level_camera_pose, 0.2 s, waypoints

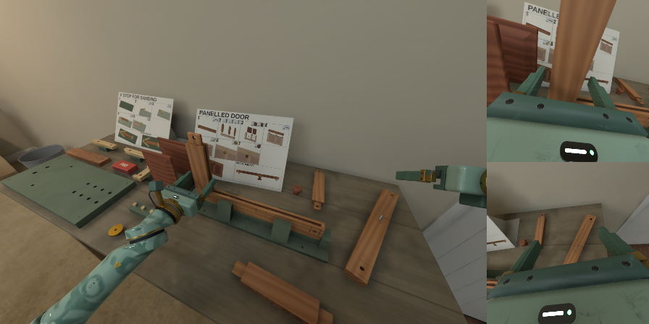R 445 260 287, 16 62 77, 98 1 -22, 110. L -140 354 393, 38 0 92, 92 0 -38, 82. Base. Head 0 36. Camera 500, 0 59 81, 100 0 0
R611565322516562577598501478110 L465589348538500592592500462082 B500500500 E500500

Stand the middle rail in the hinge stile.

L463588343539500592592499461078
